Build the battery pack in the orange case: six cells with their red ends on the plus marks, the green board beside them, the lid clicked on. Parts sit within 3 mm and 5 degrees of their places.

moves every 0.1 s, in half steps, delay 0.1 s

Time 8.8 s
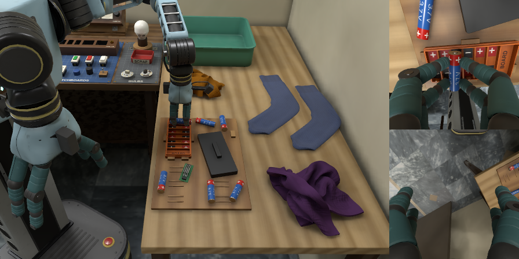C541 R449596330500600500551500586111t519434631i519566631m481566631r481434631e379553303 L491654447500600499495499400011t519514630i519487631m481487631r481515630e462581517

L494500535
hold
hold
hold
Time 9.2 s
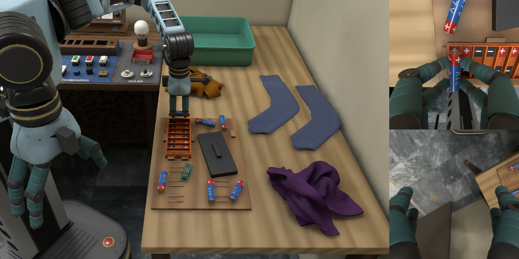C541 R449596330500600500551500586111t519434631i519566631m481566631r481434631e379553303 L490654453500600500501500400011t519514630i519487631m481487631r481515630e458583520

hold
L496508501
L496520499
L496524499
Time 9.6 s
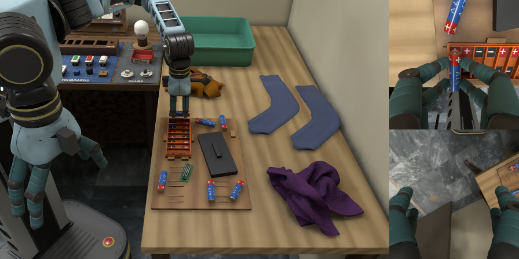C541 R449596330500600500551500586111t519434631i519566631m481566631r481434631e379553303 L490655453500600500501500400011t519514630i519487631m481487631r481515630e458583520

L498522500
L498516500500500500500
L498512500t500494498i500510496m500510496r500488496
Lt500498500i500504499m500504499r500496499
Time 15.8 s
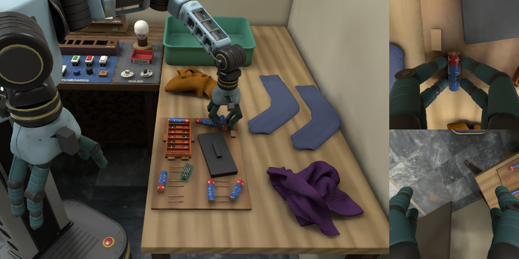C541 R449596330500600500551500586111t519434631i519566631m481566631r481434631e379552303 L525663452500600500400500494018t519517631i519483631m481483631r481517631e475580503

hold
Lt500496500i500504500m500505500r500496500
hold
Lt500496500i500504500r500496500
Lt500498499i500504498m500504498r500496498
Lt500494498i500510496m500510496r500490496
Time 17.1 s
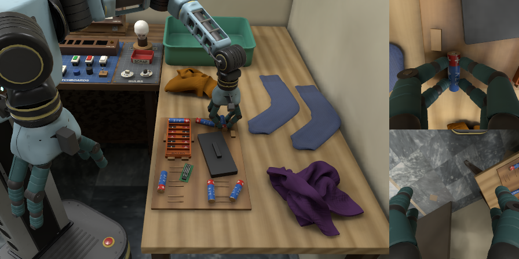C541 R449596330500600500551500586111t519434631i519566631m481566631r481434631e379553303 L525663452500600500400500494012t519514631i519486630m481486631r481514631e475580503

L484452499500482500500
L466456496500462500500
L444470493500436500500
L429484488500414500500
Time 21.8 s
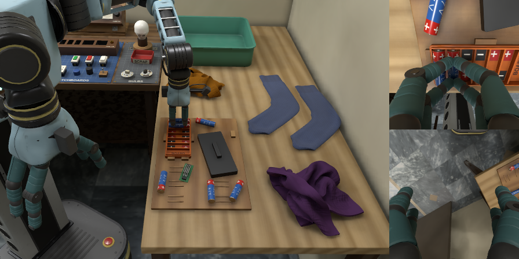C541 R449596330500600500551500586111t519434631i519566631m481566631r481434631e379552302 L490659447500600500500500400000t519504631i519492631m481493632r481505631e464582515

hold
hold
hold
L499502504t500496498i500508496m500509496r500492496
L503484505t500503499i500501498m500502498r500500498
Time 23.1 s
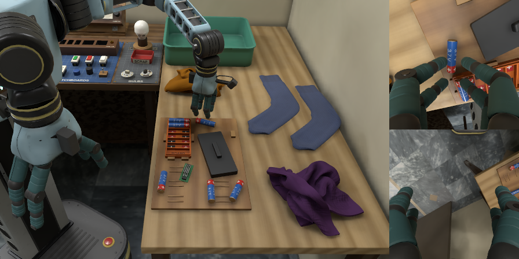C541 R450596330500600500551500586111t519434631i519566631m481566631r481434631e379552302 L511652452499600500466499406018t519517631i519483631m481483631r481517631e467580513

hold
hold
L498500500
hold
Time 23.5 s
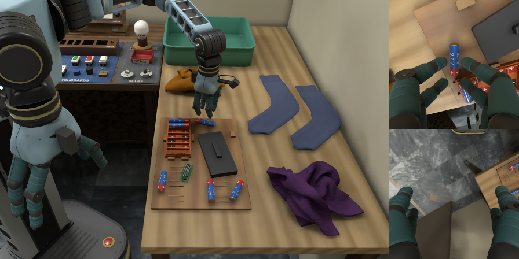C541 R449596330500600500551500586111t519434631i519566631m481566631r481434631e379552302 L511652452500600500466500406018t519517631i519483631m481483631r481517631e467580513

hold
L498524502
L498548502502502500500
L498554500
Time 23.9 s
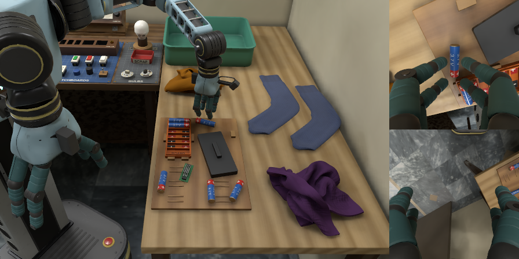C541 R449596330500600500551500586111t519434631i519566631m481566631r481434631e379552302 L511656453500600500465500406018t519517631i519483631m481483631r481517631e467581512

L498540500
L498524500
L496514499
L496508501
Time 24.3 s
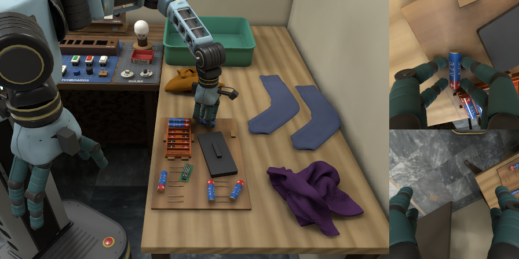C541 R450596330500600500551500586111t519434631i519566631m481566631r481434631e379552302 L511662452500600501465501406018t519517631i519483631m481483631r481517631e469581511

L498504502
L498502500
hold
hold
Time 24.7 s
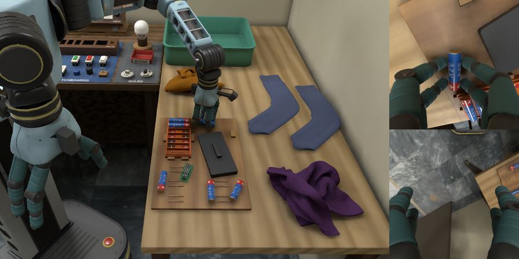C541 R449596330500600500551500586111t519434631i519566631m481566631r481434631e379552302 L511663453500600501465501406018t519517631i519483631m481483631r481517631e469582511

Lt500495500i500504500m500505500r500495500
hold
Lt500495500i500504500m500503500r500495500
Lt500498499i500504499m500505498r500496498
Lt500494497i500510496m500512495r500490495
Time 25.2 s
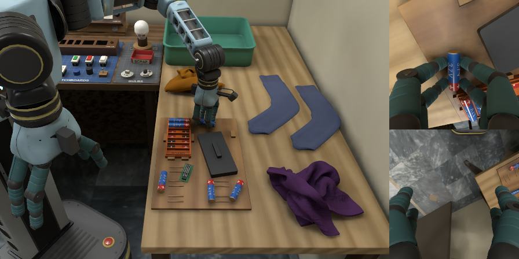C541 R449596330500600500551500586111t519434631i519566631m481566631r481434631e379552302 L511663452500600501465501406014t519515632i519484631m481484632r481515632e469582511

Lt500491496i500516493m500518492r500484493
Lt500490496i500516493r500484493
hold
hold
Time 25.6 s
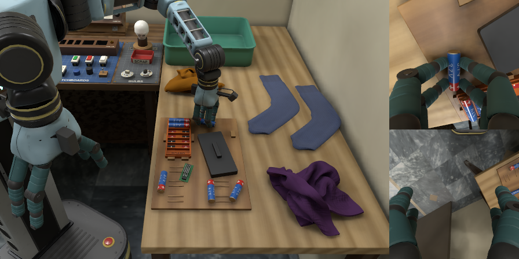C541 R449596330500600500551500586111t519434631i519566631m481566631r481434631e379552302 L511663452500600501465501406012t519514631i519486631m481486631r481514631e469582511

L498480500
L494460499500498500500
L474452487500488500500
L448456473500474500500
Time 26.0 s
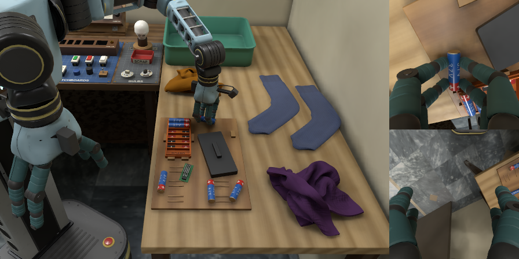C541 R450596330500600500551500586111t519434631i519566631m481566631r481434631e379552302 L510658452500600501467501406012t519514631i519486631m481486631r481514631e467581512

L420472458500462500500
L407486452500454500500
L412496455500458502500
L429498465500466502500
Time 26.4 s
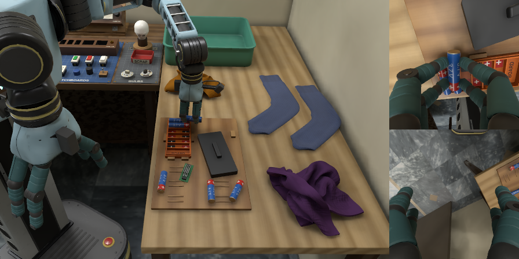C541 R449596330500600500551500586111t519434631i519566631m481566631r481434631e379552302 L495654444501600501491501400012t519514631i519486631m481486631r481514631e467581513

L457500480500480502500
L479500490
hold
hold
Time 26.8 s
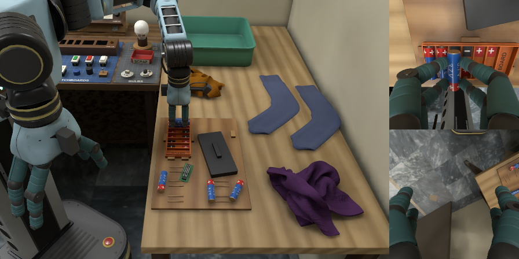C541 R449596330500600500551500586111t519434631i519566631m481566631r481434631e379552302 L490654442500600501500501400012t519514631i519486631m481486631r481514631e467581512

hold
L498508500498502500500
L498516500498504500500
L498522500
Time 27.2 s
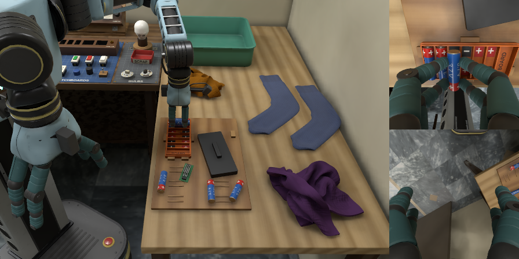C541 R449596330500600500551500586111t519434631i519566631m481566631r481434631e379552302 L490656442500600500499500400012t519514631i519486631m481486631r481514631e467581512

L498520500
L498516500
L498510500t500493497i500511495m500512495r500488495
L498506500t500498500i500504499m500504499r500496499
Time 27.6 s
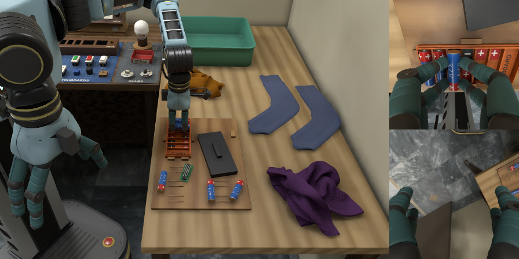C541 R449596330500600500551500586111t519434631i519566631m481566631r481434631e379552302 L490659441500600500498500400012t519514631i519486630m481486631r481514631e468582511

Lt500501500i500499500m500499500r500501500
Lt500503500i500497500m500497500r500502500
L498498500i500497500
L498490502500498500500t500502500
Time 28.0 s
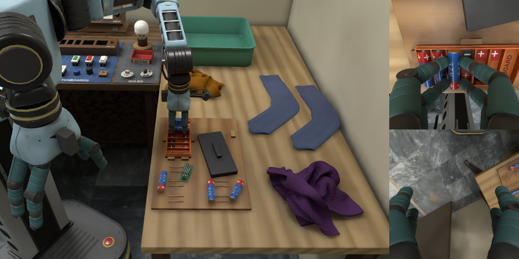C541 R449596330500600500551500586111t519434631i519566631m481566631r481434631e379552302 L490660441500600500498500400015t519516631i519485630m481486630r481516631e468582511

L498480502500496500500t500496500i500503501m500499501r500495500
L498478502i500503501m500499500r500495500
L498482500
L498488500t500496500i500505500m500499500r500495500
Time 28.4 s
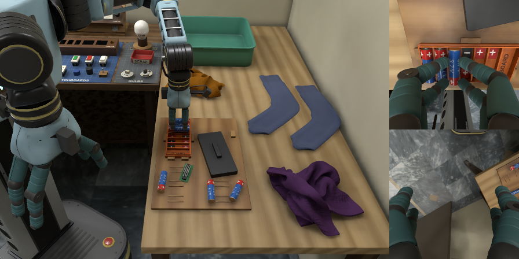C541 R449596330500600500551500586111t519434631i519566631m481566631r481434631e379552302 L490657442500600500500500400011t519513631i519486631m481484631r481513631e468582512

Lt500496500i500505500r500495500
L498498500t500496500i500505500
L498502502t500496500i500505500r500495500
L498506502t500496500i500505500r500496500
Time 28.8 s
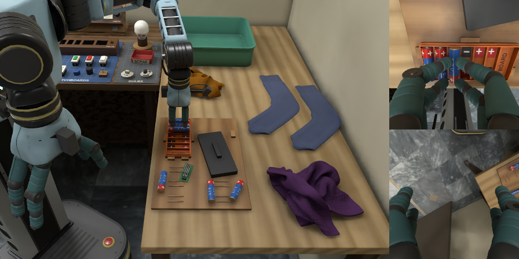C541 R449596330500600500551500586111t519434631i519566631m481566631r481434631e379552302 L490656441500600500500500400000t519508631i519492631m481484631r481507631e467582512

L498512500t500499500i500501500m500501500r500499500
L498516500t500497498i500506497m500507498r500495497
L498520500t500493497i500512494m500513496r500489495
L498520502t500495498i500509496m500509497r500492497
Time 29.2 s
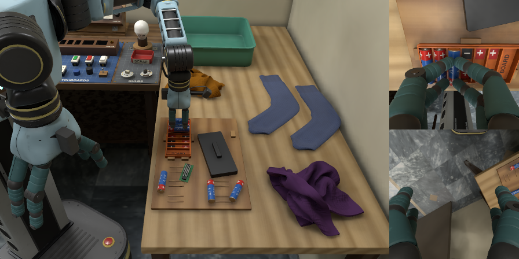C541 R449596330500600500551500586111t519434631i519566631m481566631r481434631e379552302 L490658441500600500500500400000t519507630i519493631m481487630r481505630e468582512

L498520502
L498520502m500503499
L498522502r500493497e510498491
hold
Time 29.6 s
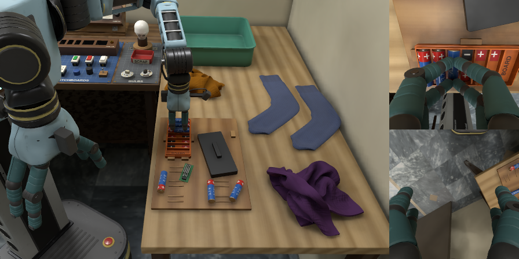C541 R449596330500600500551500586111t519434631i519566631m481566631r481434631e379552302 L490659441500600500500500400000t519505630i519493631m481491629r481505630e468582511

L499520504
hold
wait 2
L499500504t500498499i500507498m500502500r500495498
L498482500500498502500t500503500i500501499m500498501r500502500
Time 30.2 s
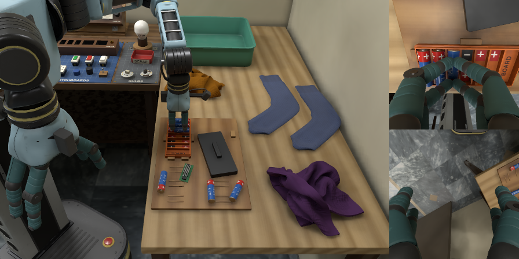C541 R449596330500600500551500586111t519434631i519566631m481566631r481434631e379552302 L490660441500600500501500400000t519505630i519493630m481491629r481504630e468582511

L495466481500482500500t500509501i500493501m500493502r500510501
L489454458500462500500t500511501i500490501m500492502r500513501
L481462422500436500500m500494501
L479478397500416500500t500504500
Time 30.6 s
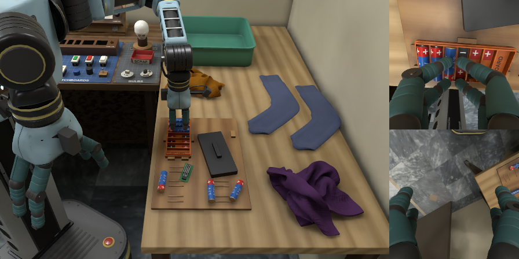C541 R450596330500600500551500586111t519434631i519566631m481566631r481434631e379552302 L490655438500600500511500401008t519513631i519489631m481486631r481511631e470581510

L478490381500404500500r500502500e569490394
L476496378500398500500e560490385
L474498378498396500500e551492383
L476500380498398500500e539498379
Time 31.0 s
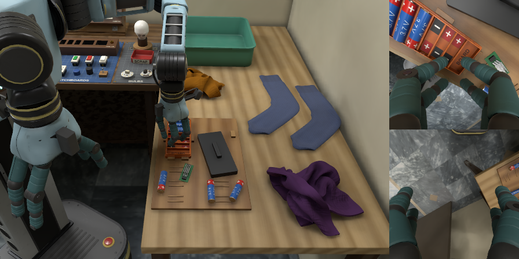C541 R450596330500600500551500586111t519434631i519566631m481566631r481434631e379552302 L486652416500600501567501426017t519517631i519483632m481483631r481517631e483579487

L477498388498406500500
L481498399498416500500
L483498420498432500500
L488500441498448500500
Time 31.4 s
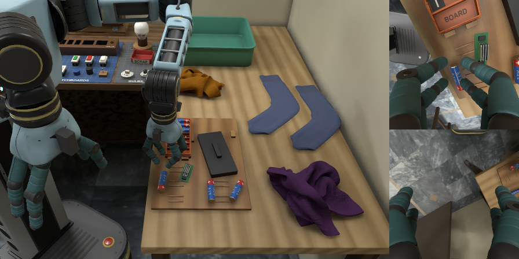C541 R449596330500600500551500586111t519434631i519566631m481566631r481434631e379552303 L482652396500600501597500474017t519517631i519483632m481483631r481517631e487579468

L491500468498470500500
L496498487
hold
hold
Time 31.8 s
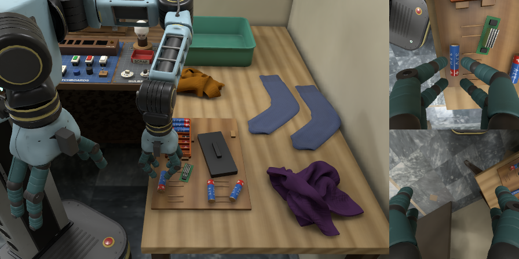C541 R449596330500600500551500586111t519434631i519566631m481566631r481434631e379552303 L481652390500600500600500492017t519517631i519483632m481483631r481517631e487579464

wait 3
L500500502
hold
L499500504
hold
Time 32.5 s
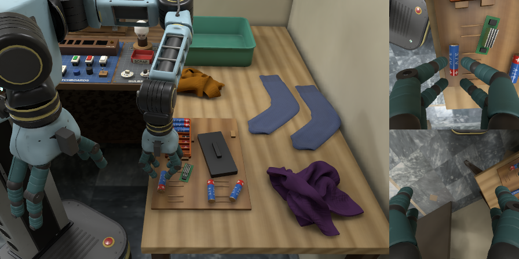C541 R449596330500600500551500586111t519434631i519566631m481566631r481434631e379552303 L481652390500600500600500492017t519517631i519483632m481483631r481517631e487579465

hold
hold
L498524500500498500500
L498548498
L498554500500498498500
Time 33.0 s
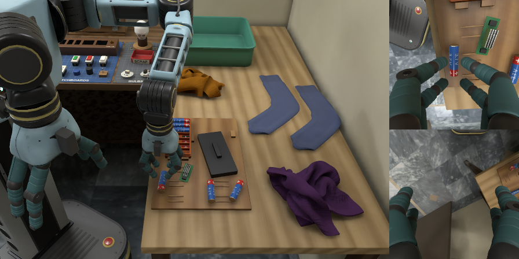C541 R449596330500600500551500586111t519434631i519566631m481566631r481434631e379552303 L481653390500600500600500492017t519517631i519483632m481483631r481517631e487580465

L498540500
L498524502
L498514502
L498508502
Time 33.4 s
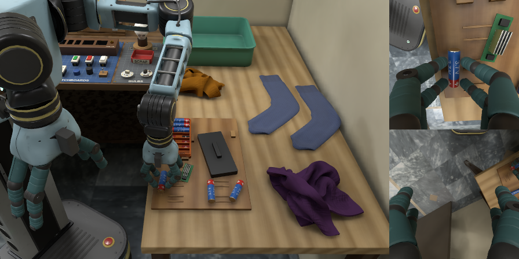C541 R449596330500600500551500586111t519434631i519566631m481566631r481434631e379552303 L481661390500600500600500493017t519517631i519483632m481483631r481517631e487584463

L498506502
hold
hold
hold
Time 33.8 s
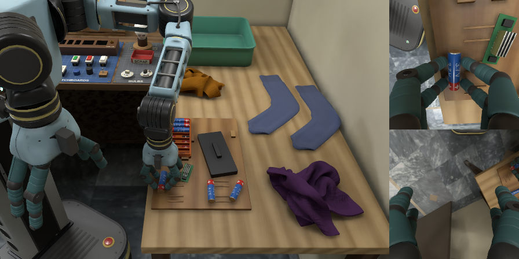C541 R449596330500600500551500586111t519434631i519566631m481566631r481434631e379552303 L481663390501600500600500493017t519517631i519483632m481483631r481517631e487584463

Lt500495500i500506499m500505500r500495500
hold
Lt500498500i500503500m500505500
Lt500497499i500506498m500505498r500495498
Lt500493497i500513495m500511495r500489495
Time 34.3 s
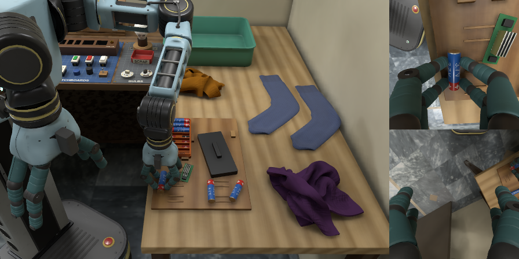C541 R449596330500600500551500586111t519434631i519566631m481566631r481434631e379552303 L481663390501600500600500493014t519515632i519485632m481485632r481515632e487584463

Lt500489495i500518492m500516492r500484492
hold
hold
Lt500491496
Lr500486494
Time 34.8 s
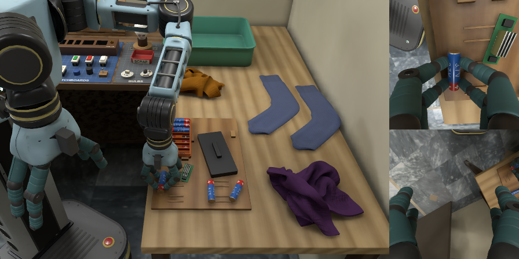C541 R449596330500600500551500586111t519434631i519566631m481566631r481434631e379552303 L481663390500600500600500493012t519514630i519486631m481486631r481514630e487584463

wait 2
L500480502
L499462504500502500500
L503452519500518500500
L507456542500538500500
L512472571500564500500
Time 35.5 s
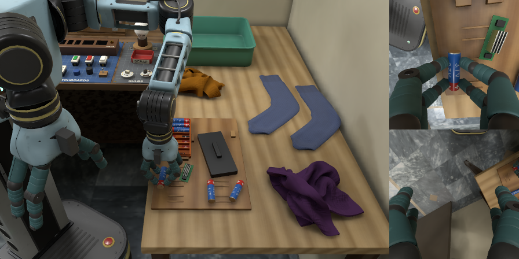C541 R449596330500600500551500586111t519434631i519566631m481566631r481434631e379552303 L481657392500600500599500487011t519514630i519486631m481486631r481514630e487581467

L516486594500584500500e487484587
L518496607502598500500
L518498611502602500500
L518500611502604500500
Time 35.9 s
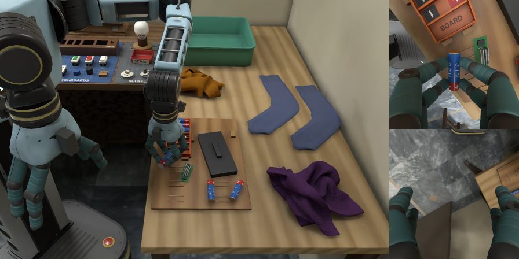C541 R449596330500600500551500586111t519434631i519566631m481566631r481434631e379552302 L484654408501600499579499439011t519514630i519486631m481486630r481514630e484579485

L518500609502602500500
L517500600502596500500
L515500590502586500500
L512498571502568500500
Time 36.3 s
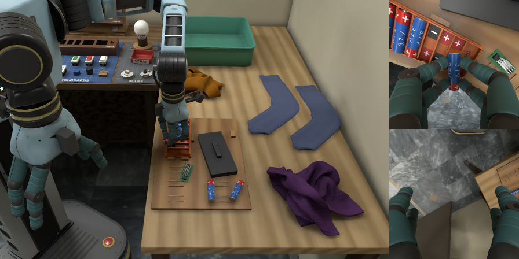C541 R449596330500600500551500586111t519434631i519566631m481566631r481434631e379552302 L488654427500600499530499405011t519514630i519486631m481486630r481514630e476580502

L509498554502552500500
L505498531502530498500
hold
hold
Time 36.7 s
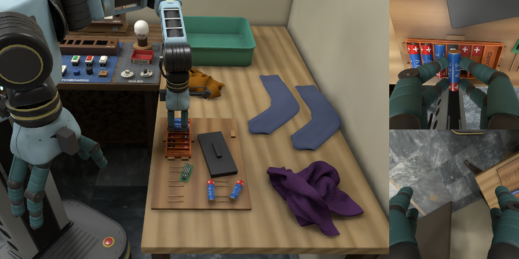C541 R449596330500600500551500586111t519434631i519566631m481566631r481434631e379552303 L490654436500600500501500400011t519514630i519486631m481486630r481514630e471581508

L498500500500500500500
hold
hold
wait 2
L496498497
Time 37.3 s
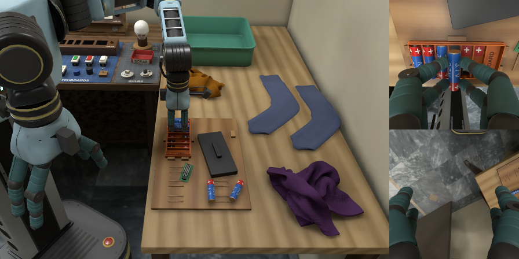C541 R449596330500600500551500586111t519434631i519566631m481566631r481434631e379552303 L490654436500600500501500400011t519514630i519486631m481486630r481514630e471581508

hold
hold
hold
L500506502
L500516502500502500500
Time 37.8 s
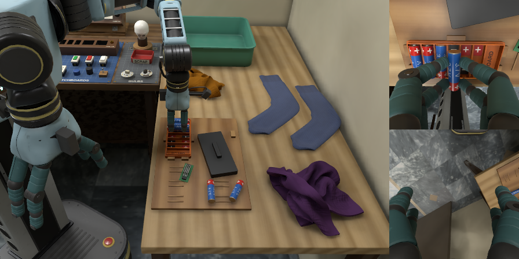C541 R449596330500600500551500586111t519434631i519566631m481566631r481434631e379552303 L490654436500600500501500400011t519514630i519486631m481486630r481514630e471581508

L500522502
L500520500
L500516500500500500500
L498510500t500494498i500513495m500511496r500489496e505498495
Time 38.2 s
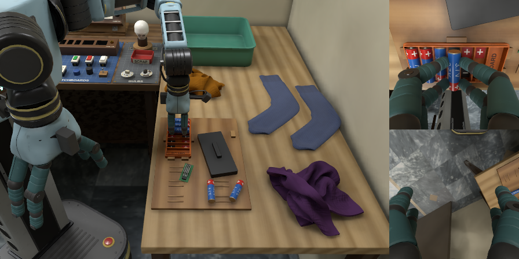C541 R449596330500600500551500586111t519434631i519566631m481566631r481434631e379552303 L490658436500600500500500400011t519514630i519486631m481486630r481514630e472581507

L498506500t500498500i500504499m500504499r500496499e505494495
L498502500t500501500i500499500m500499500r500501500
Lt500502500i500498500m500498500r500502500
L498496502
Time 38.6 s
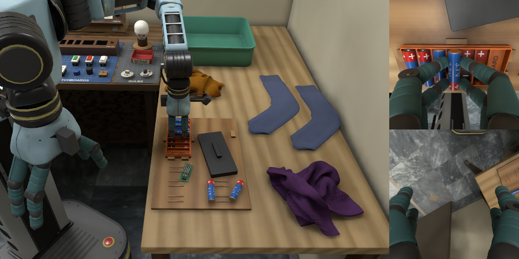C541 R449596330500600500551500586111t519434631i519566631m481566631r481434631e379552302 L490659436500600500500500400013t519515631i519486631m481486631r481515631e472581506

L498488502
L498480502t500496500i500499500m500504500r500496500
L498480502
L498484500
